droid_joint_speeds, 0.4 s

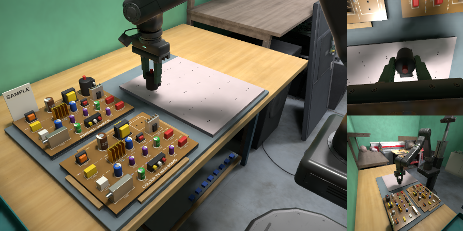R joints -19 51 68 0 61 -70, 644 134 865, 0 0 -100, 100 -2 0, 37. Torso joints 417. Camera 112 680 1291, 50 -62 -60, -77 -64 1

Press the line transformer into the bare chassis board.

[-0.45, -0.06, 0.15, 0.01, -0.09, 0.45, 0.75, 0.000]
